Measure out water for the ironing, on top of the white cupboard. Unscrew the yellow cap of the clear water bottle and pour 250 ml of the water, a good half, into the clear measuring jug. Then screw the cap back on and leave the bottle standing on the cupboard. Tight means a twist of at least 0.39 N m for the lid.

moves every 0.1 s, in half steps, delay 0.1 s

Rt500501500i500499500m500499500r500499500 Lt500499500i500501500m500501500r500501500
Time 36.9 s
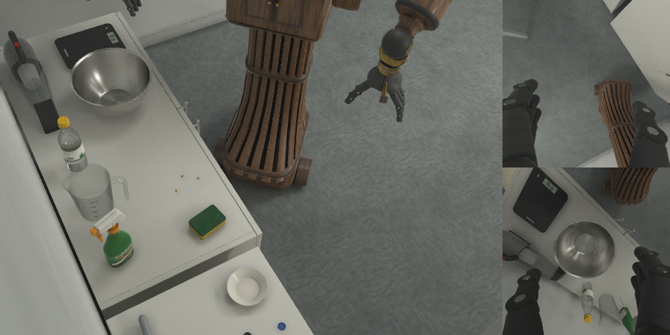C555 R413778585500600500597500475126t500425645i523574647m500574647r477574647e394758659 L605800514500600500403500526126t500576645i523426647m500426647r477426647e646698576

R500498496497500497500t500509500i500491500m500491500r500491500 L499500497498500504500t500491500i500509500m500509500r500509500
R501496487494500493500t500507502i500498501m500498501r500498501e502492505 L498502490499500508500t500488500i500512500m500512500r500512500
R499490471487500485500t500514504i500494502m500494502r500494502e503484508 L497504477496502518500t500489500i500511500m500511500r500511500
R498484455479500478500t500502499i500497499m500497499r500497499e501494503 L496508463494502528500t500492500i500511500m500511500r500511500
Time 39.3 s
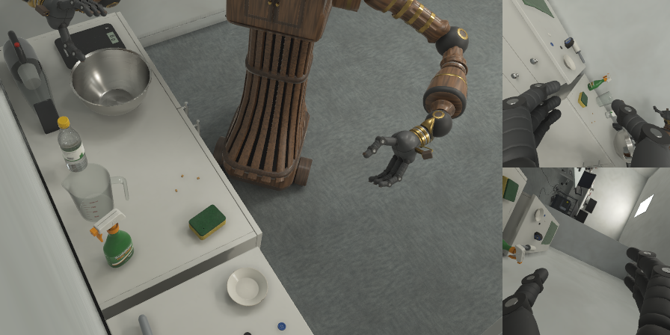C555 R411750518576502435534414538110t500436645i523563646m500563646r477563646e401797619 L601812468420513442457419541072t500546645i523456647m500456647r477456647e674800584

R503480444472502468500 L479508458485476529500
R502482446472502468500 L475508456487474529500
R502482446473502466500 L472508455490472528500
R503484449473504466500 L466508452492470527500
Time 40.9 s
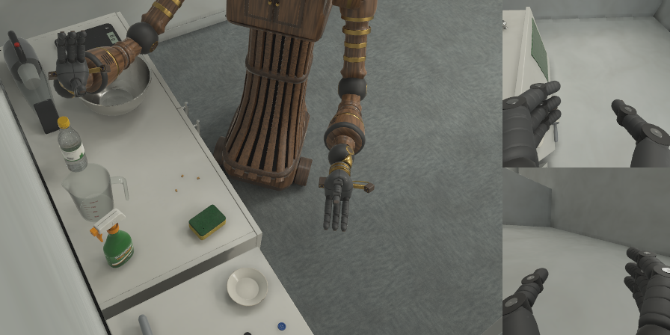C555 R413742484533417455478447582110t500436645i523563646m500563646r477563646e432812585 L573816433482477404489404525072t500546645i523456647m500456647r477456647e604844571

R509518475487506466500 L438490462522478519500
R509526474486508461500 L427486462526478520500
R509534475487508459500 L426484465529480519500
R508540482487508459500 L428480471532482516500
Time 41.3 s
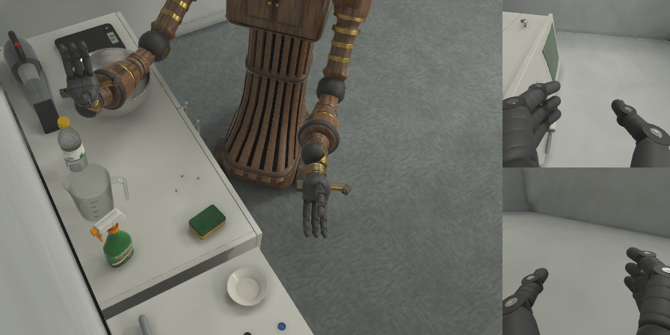C555 R414746479508408462471461587110t500436645i523563646m500563646r477563646e442815579 L559814425499492400500400508072t500546645i523456647m500456647r477456647e585840565

R509546489489510460500 L427474477535486515500
R508552492492510459500 L429474482538492512500
R505558498493510460500 L431474487539496511500
R504564502495510461500 L433472494539502511500
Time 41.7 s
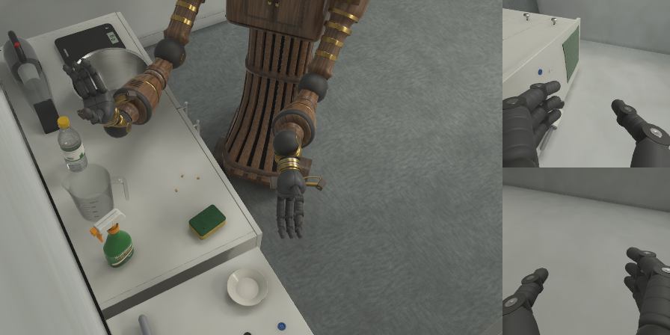C555 R415757476477408469467477592110t500436645i523563646m500563646r477563646e454818576 L544809420508519402511402482072t500546645i523456647m500456647r477456647e567828555

R502570505496510459500 L435472500540506509500
R500570511496512459500 L439472506541510507500
R498574514498512460500 L441472509539514506500
R498576519498512460500 L443472515537516505500
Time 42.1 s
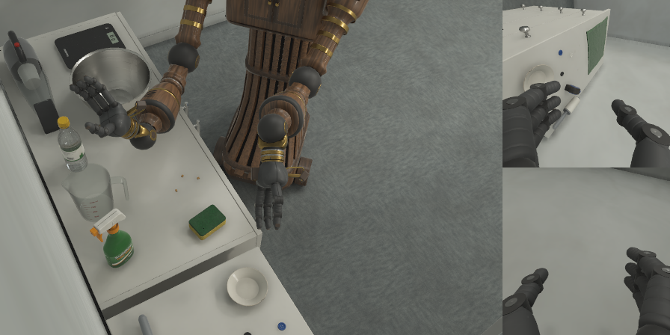C555 R414773478448418474470489595110t500436645i523563646m500563646r477563646e465823576 L530804420501547412515413454072t500546645i523456647m500456647r477456647e559813546

R497580523499514458500 L447470521536520507500
R495582526501514459500 L449470526534522506500
R494584528501512459500 L454470530534522506500
R495582531500514461500 L456470535534524506500
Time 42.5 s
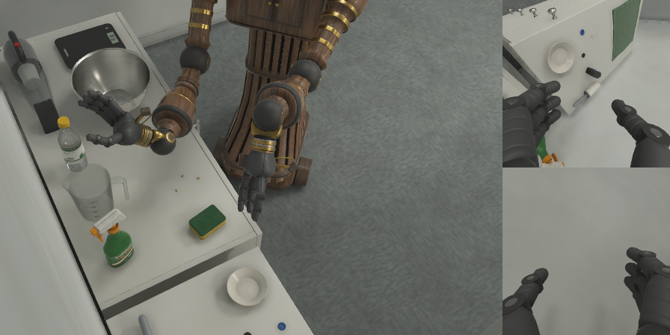C555 R413791483424438480477497597110t500436645i523563646m500563646r477563646e473827578 L518799425487568428510428431072t500546645i523456647m500456647r477456647e556799539

R494582533502514461500 L460468537532524507500
R496584535502514460500 L463468540532524507500
R500584535502514460500 L465466546531524509500
R502584536502514460500 L469464550531526509500
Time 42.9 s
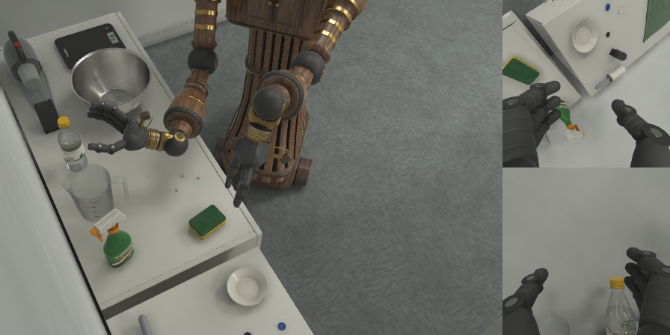C555 R411810490407464488487501599110t500436645i523563646m500563646r477563646e479831582 L508792434472582450499448415072t500546645i523456647m500456647r477456647e556786534

R502582536502512460500 L474464550531524509500
R506574531503510464500 L479464548529522508500
R508564527503508469500 L483468543523520508500
R507542518503506477500 L489476530515514505500
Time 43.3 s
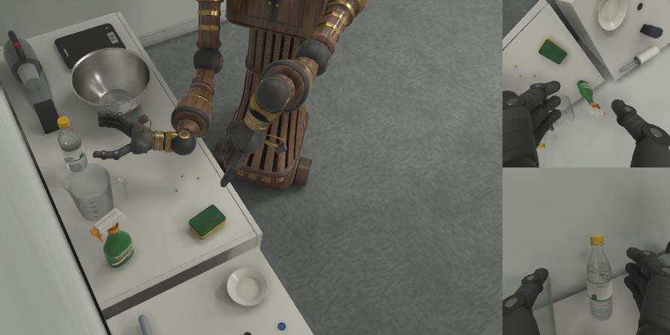C555 R412829497401491495495501600110t500436645i523563646m500563646r477563646e483834585 L503785445459588474487467407072t500546645i523456647m500456647r477456647e558773530

R504524511501504487500 L494486519510508502500
R502510505501502494500 L499492508505504502500
L499498502
hold
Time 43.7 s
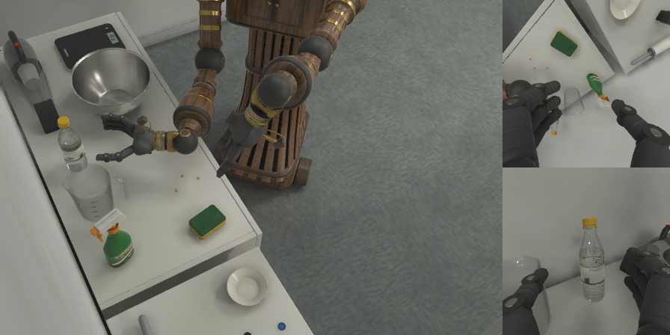C555 R413834500400500498498500600110t500436645i523563646m500563646r477563646e485835586 L501782449456588482482472406072t500546645i523456647m500456647r477456647e558769530

hold
hold
R500498500
R500496500
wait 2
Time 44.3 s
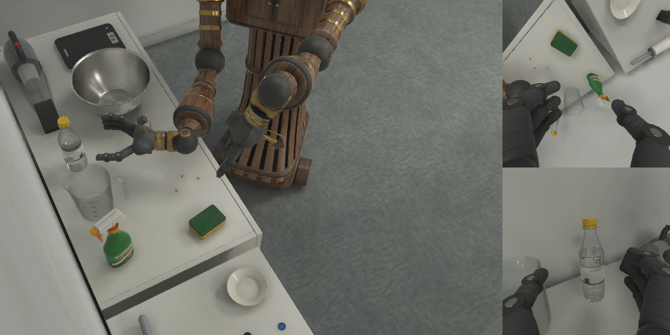C555 R413833500400500498498500600110t500436645i523563646m500563646r477563646e485835586 L501782449456588482482472406072t500546645i523456647m500456647r477456647e558768530

R497500501t500501500i500498500m500498500r500498500
R488512503500502500500t500510500i500490500m500490500r500490500
R472524505500504500500t500513500i500487500m500487500r500487500
R451542507500506500500t500510500i500487500m500487500r500487500
R434556511500508500500t500506500i500487500m500487500r500487500
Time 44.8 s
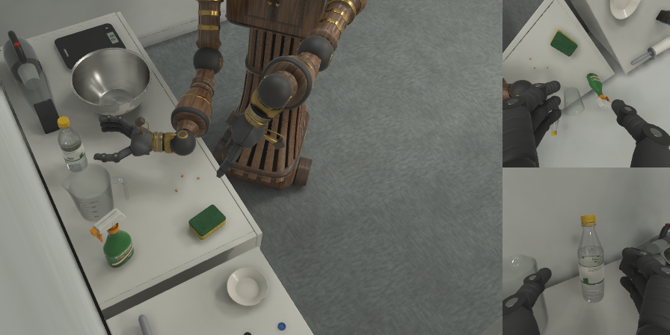C555 R410836500400500499499500600095t500443645i523555646m500555646r477555646e482834585 L501782449456588482482472406072t500546645i523456647m500456647r477456647e558768530

R421556511500508500500t500504500i500487500m500487500r500487500
R415546509500506500500t500506500i500488500m500488500r500488500
R414528508t500508500i500495500m500495500r500495500
R414514506t500510500i500496500m500496500r500496500
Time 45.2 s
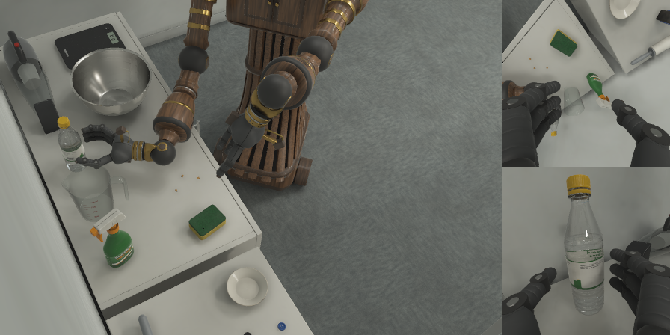C555 R394848502400499505505500600073t500449645i523540646m500540646r477540646e470830581 L501782449456588482482472406072t500546645i523456647m500456647r477456647e558768530

R425506506t500510500
R441504505t500499500i500499500m500499500r500499500
R462502503t500506500i500495500m500495500r500495500
R478500501t500503500i500499500m500499500r500499500
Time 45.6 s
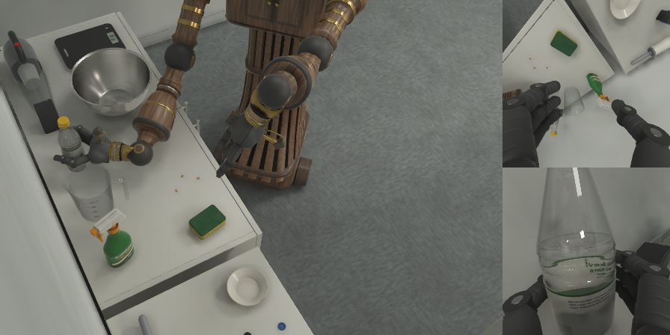C555 R377850503400500505505500600061t500457645i523536646m500536646r477536646e460825579 L501782449456588482482472406072t500546645i523456647m500456647r477456647e558768530

R491500500500502500500t500505499
Rt500504499i500499500m500499500r500499500
Rt500513498i500494499m500494499r500494499
Rt500502500i500501500m500501500r500501500
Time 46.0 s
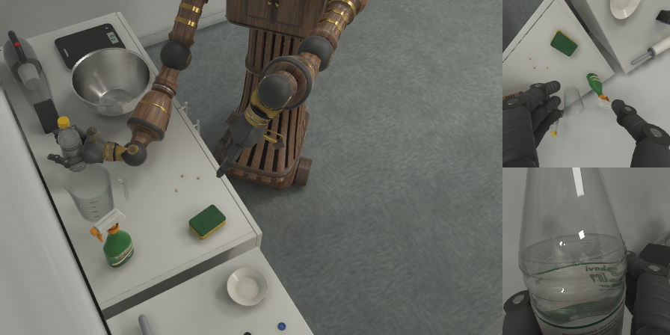C555 R374850503400499506506500600056t500461645i523535646m500535646r477535646e458822577 L501782449456588482482472406072t500546645i523456647m500456647r477456647e558768530

hold
Rt500496501
hold
hold
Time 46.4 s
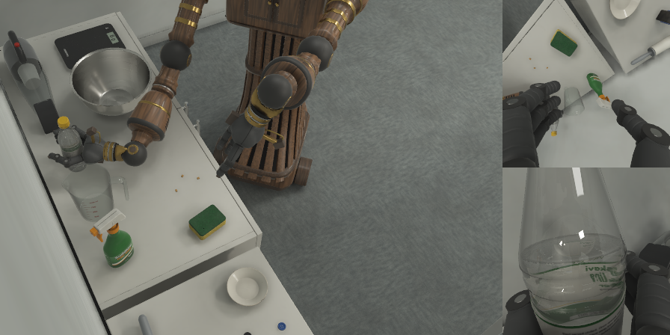C555 R374850504400500506506500600054t500463645i523535646m500535646r477535646e458822577 L501782449456588482482472406072t500546645i523456647m500456647r477456647e558768530

hold
Rt500504500i500490501m500490501r500490501
Ri500484497m500484497r500484497
Ri500484496m500484496r500484496
Ri500484495m500484495r500484495
Ri500485494m500485494r500485494
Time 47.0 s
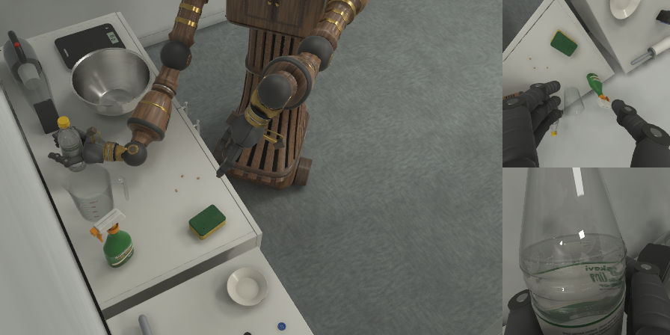C555 R374850504400500506506500600036t500466645i523520644m500520644r477520644e458822577 L501782449456588482482472406072t500546645i523456647m500456647r477456647e558768530

Ri500485494m500485494r500485494
Ri500486493m500486493r500486493
Ri500486492m500486492r500486492
Ri500487491m500487491r500487491
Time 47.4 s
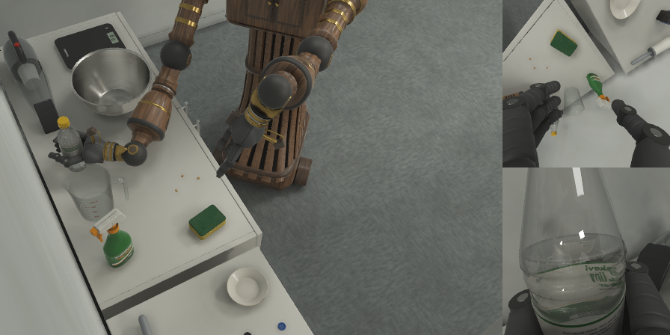C555 R374850503400500506506500600018t500467645i523502636m500502636r477502636e458822577 L501782449456588482482472406072t500546645i523456647m500456647r477456647e558768530

Ri500488491m500488491r500488491
Ri500488490m500488490r500488490
R503500499i500489490m500489490r500489490
Rt500501500i500489489m500489489r500489489
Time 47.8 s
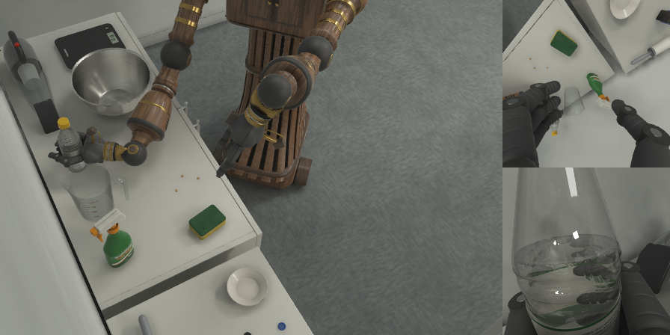C555 R374850504400500506506500600006t500467645i523491628m500490628r477490628e458822577 L501782449456588482482472406072t500546645i523456647m500456647r477456647e558768530

Rt500503500i500490489m500490489r500490489
R502498501t500504500i500490489m500490489r500490489
R504488500498498504500t500505500i500490489m500490489r500490489
R511472496497498507500
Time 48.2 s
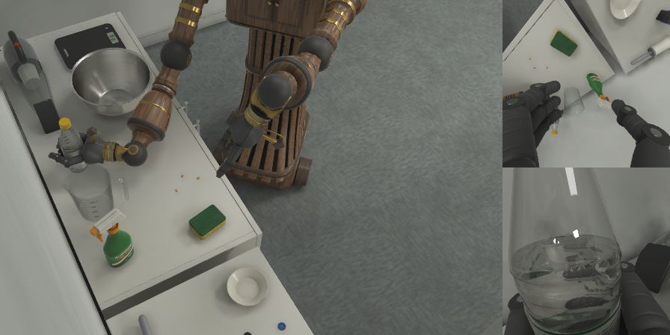C555 R375850503400500506506500600000t500467645i523485623m500485623r477485623e458822577 L501782449456588482482472406072t500546645i523456647m500456647r477456647e558768530

R520448494494498513500
R534428493494498519500t500499500
R546418494492496523500t500500501
R553410495491494526500t500505498
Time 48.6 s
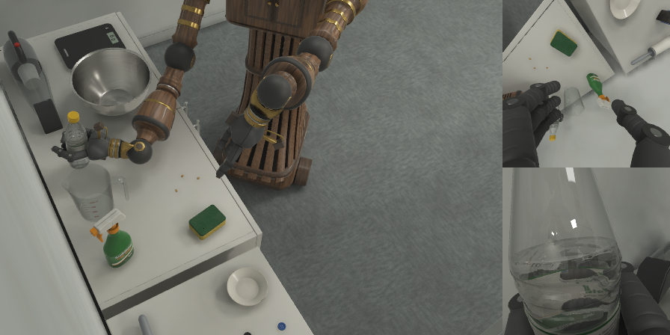C555 R380839502401488504503504600000t500467644i523484622m500484622r477484622e461826579 L501783449456588483482472406072t500546645i523456647m500456647r477456647e558768530

R560410493491490525500t500509497
R566414489495488522500
R568418484496486520500t500507499
R571422477496484520500
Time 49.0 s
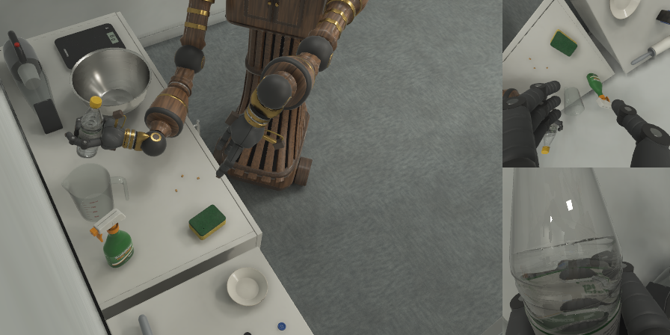C555 R393820499404471497494509599000t500470642i523484622m500484622r477484622e469832584 L501783449456588483482472406072t500546645i523456647m500456647r477456647e558768530

R574430467499480517500
R572438455502478516500
R571448444503474514500
R570458435504472511500
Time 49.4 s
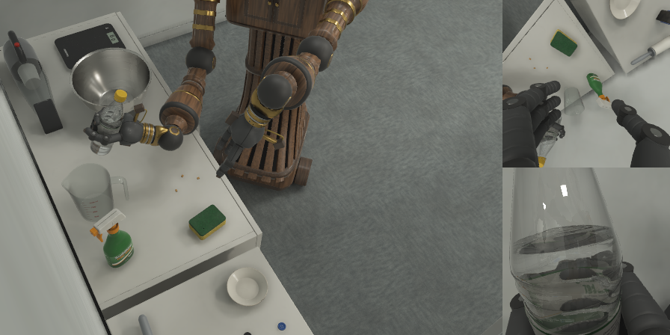C555 R409805491410459483478508597000t500470642i523484622m500484622r477484622e477834585 L501782449456588482482472406072t500546645i523456647m500456647r477456647e558768530

R567472427505470509500
R565482421503468508500
R564494419506464507500
R565500417508464508500
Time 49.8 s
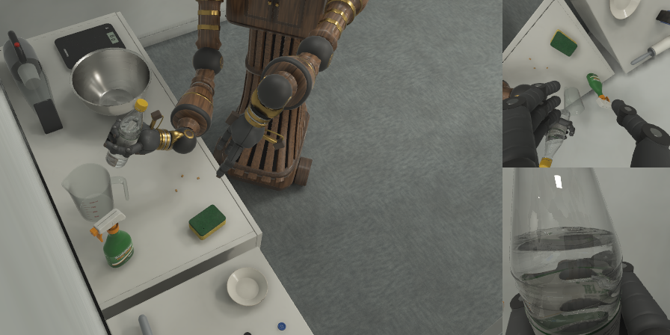C555 R424800474420454463456503590000t500470642i523484622m500484622r477484622e484831581 L501782449456588482482472406072t500546645i523456647m500456647r477456647e558768530

R564510419508464506500
R565516421510464507500
R567522427514464508500
R567524431516464509500
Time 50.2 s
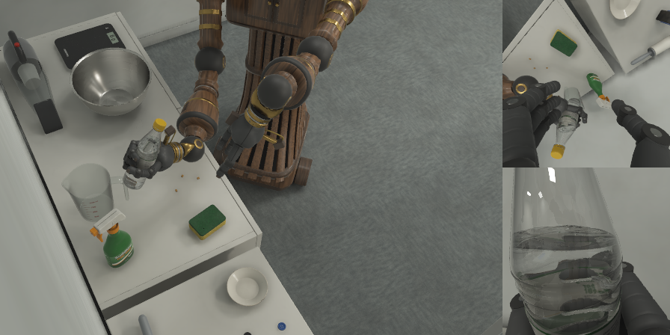C555 R439803456435452441435494576000t500470642i523484622m500484622r477484622e486827577 L501783449456588482482472406072t500546645i523456647m500456647r477456647e558768530

R567528436516466509500 L501498503
R570528441518468510500
R572528444519468511500
R573526447522468510500
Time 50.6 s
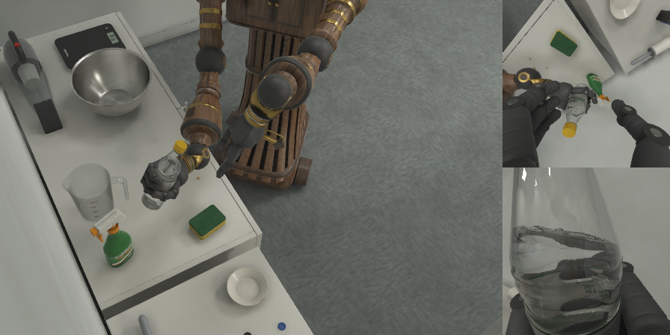C555 R455809442456456422420480556000t500470642i523484622m500484622r477484622e486822573 L501783449456588482482472406072t500546645i523456647m500456647r477456647e558768530

R574526451524470510500
R571526457522472510500
R561524466520476509500
R547518473516482507500
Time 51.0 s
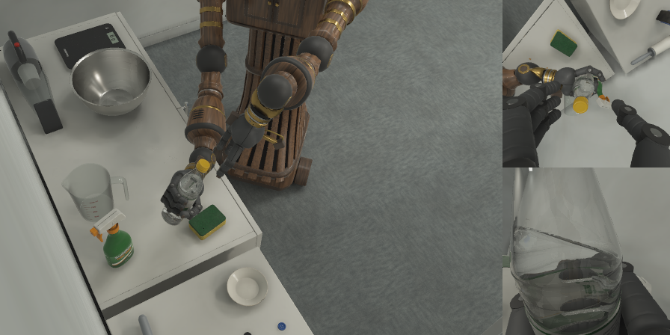C555 R471815432477466409412467535000t500470642i523484622m500484622r477484622e487818570 L501783449456588482482472406072t500546645i523456647m500456647r477456647e558768530

R531512483514488504500
R519506491510492502500
R508502497
hold
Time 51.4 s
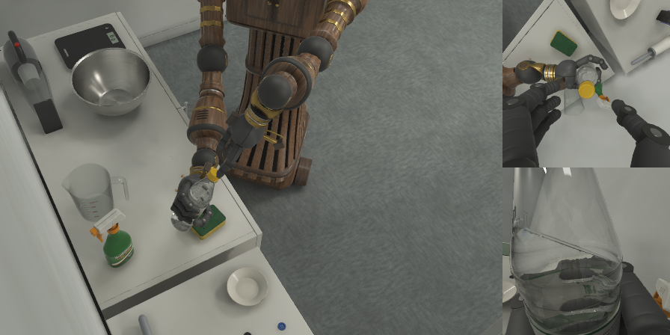C555 R478819429485473405411461525000t500470642i523484622m500484622r477484622e488816568 L501783449456588483482472406072t500546645i523456647m500456647r477456647e558768530

hold
hold
hold
hold
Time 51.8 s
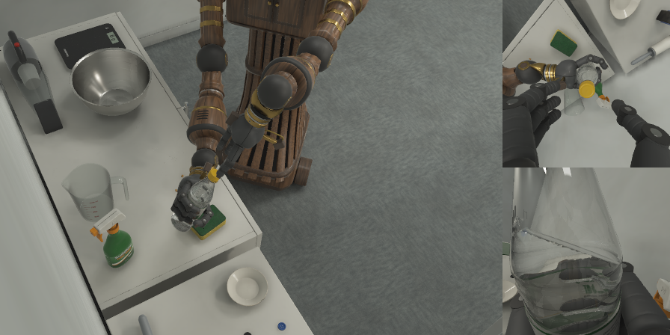C555 R478819429485473405411461525000t500470642i523484622m500484622r477484622e487816568 L501783449456588483482472406072t500546645i523456647m500456647r477456647e558768530

R499496502
hold
hold
hold
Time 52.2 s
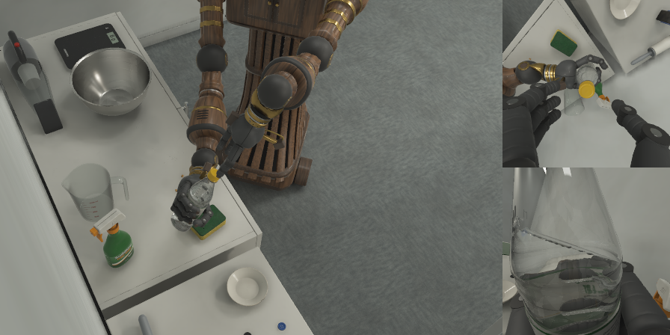C555 R478819429485473405411461525000t500470642i523484622m500484622r477484622e487816568 L501783449456588482482472406072t500546645i523456647m500456647r477456647e558768530

L496506500t500496500i500505500m500505500r500505500
L487514499501500498500
R500496500 L482520496i500505500m500505500r500505500
L478524495501500498500t500496500i500505500m500505500r500505500
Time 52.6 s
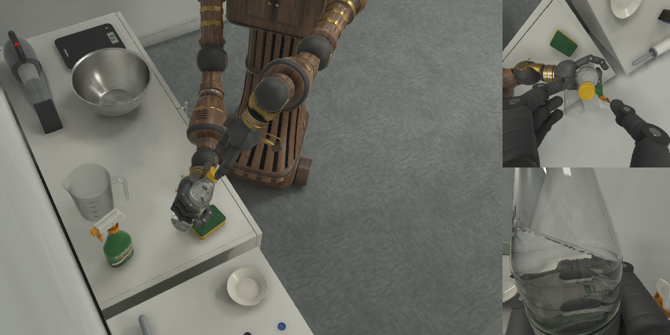C555 R478819429485473405411461525000t500470642i523484622m500484622r477484622e487816568 L499785448457589483482473405066t500543645i523460647m500460647r477460647e558768530

L476528494502500496500t500495500i500505500m500505500r500505500
L476526494i500505500m500505500r500505500
L482518496501500498500t500495500i500505500m500505500r500505500
L490512498t500495500i500505500m500505500r500505500e500432509
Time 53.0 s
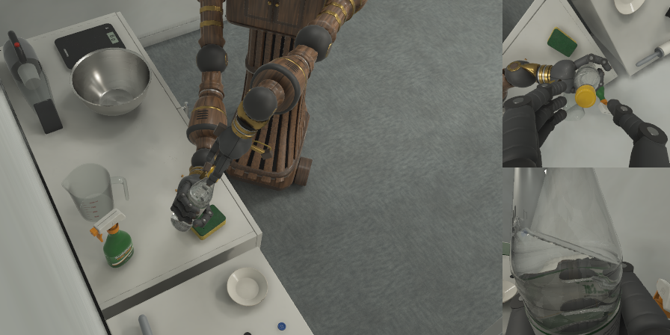C555 R478819429485473405411461525000t500470642i523484622m500484622r477484622e487816568 L494791447459590484481475405056t500539645i523465647m500465647r477465647e556760531

L497504501t500495500i500505500m500505500r500505500e500456504
Lt500494500i500505500m500505500r500505500
Lt500494500i500505500m500505500r500505500
Lt500494500i500505500m500505500r500505500
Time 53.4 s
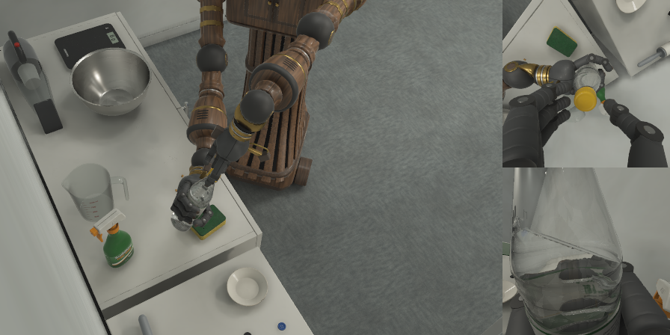C555 R478818429485473405411461525000t500470642i523484622m500484622r477484622e487816568 L494792446459590484481475405045t500533646i523471647m500471647r477471647e556750532

Lt500494500i500505500m500505500r500505500
Lt500493499i500505500m500505500r500505500
Lt500493499i500505500m500505500r500505500
Lt500494500i500505500m500505500r500505500
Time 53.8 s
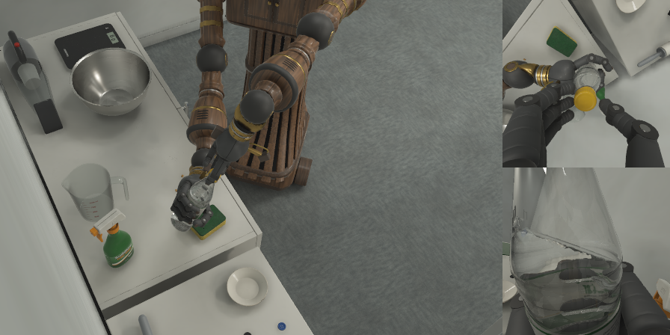C555 R478818429485473405411461525000t500470642i523484622m500484622r477484622e487816568 L494792446459590484481475405032t500526645i523477647m500476647r477477647e556751532

Lt500495500i500505500m500501500r500505500
Lt500495500i500505500r500505500
Lt500497500i500505500r500505500
Lt500500499i500506500r500505500
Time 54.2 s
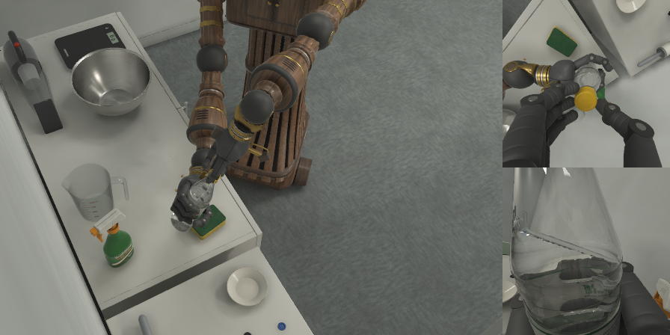C555 R478819429485473405411461525000t500470642i523484622m500484622r477484622e487816568 L493793446459590484481475405026t500521645i523482647m500477647r477482647e556751532

Li500501500r500505500
Lr500506500
Lr500506500
Li500500499r500506499
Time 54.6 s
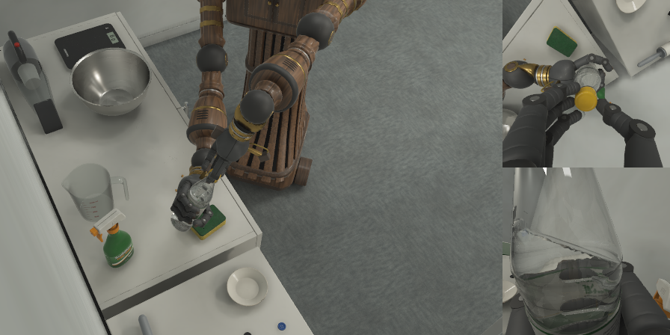C555 R478819429485473405411461525000t500470642i523484622m500484622r477484622e487816568 L494793446459590484481475405027t500522645i523483647m500477647r477489647e556751532

L501496503t500501500r500506499
Lt500499500i500503499m500502499r500501499
L499496502t500495499i500505499m500504499r500501499
L499496502t500494499m500504499
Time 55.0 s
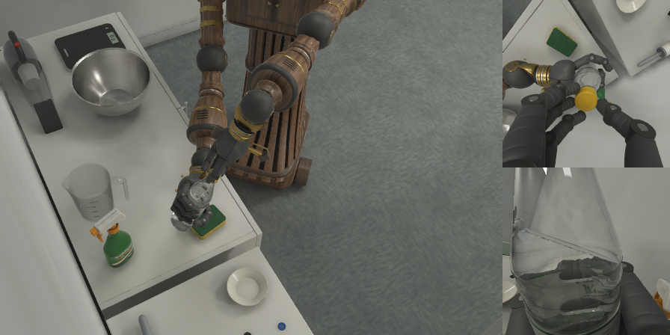C555 R478818429485473405411461525000t500470642i523484622m500484622r477484622e487816568 L494792446459590484481475405027t500522645i523483647m500478647r477494646e556750532

Lt500496499
Lt500496499m500504499
Lt500498499i500502499m500502499
Lt500501500i500500499m500499500
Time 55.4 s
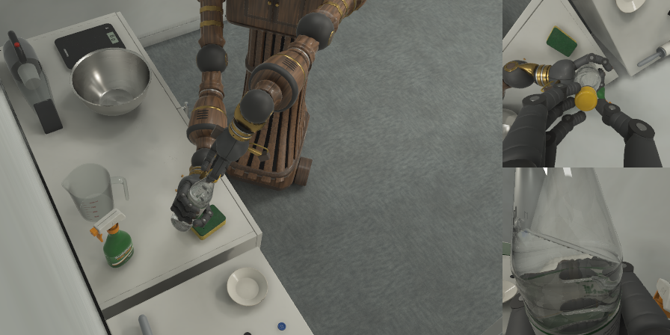C555 R478818429485474405411461524000t500470642i523484622m500484622r477484622e487816568 L493792446459590484481475405025t500521645i523484647m500478647r477494645e556751532

Lt500502500i500498500m500498500r500498500
Lt500503500i500497500m500497500r500497500
Lt500504500i500496500m500496500r500495500
Lt500507500i500491500m500494500r500488501
L501498503t500504500m500497500r500483501
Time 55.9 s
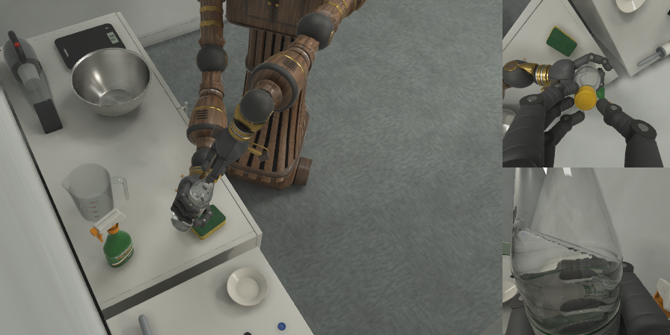C555 R478819429485473405411461524000t500470642i523484622m500484622r477484622e487816568 L493792446459590484481475405031t500524645i523480647m500475647r477491645e556750532

R500494500502500501500 Li500495500m500501500
Lm500502500
Lr500496500
hold
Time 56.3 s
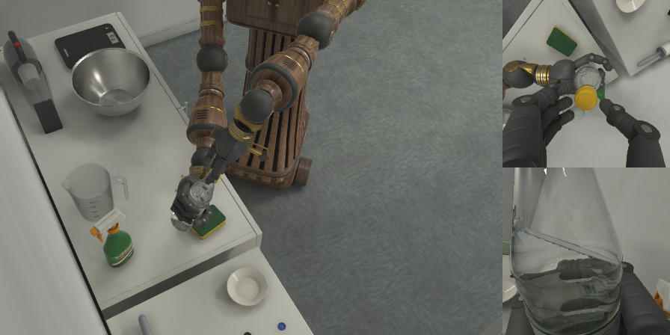C555 R478818428486474405411461524000t500470642i523484622m500484622r477484622e487816568 L493792446459590484481475405037t500528645i523473647m500473647r477476646e556750532

L498500504
L497500503
hold
hold
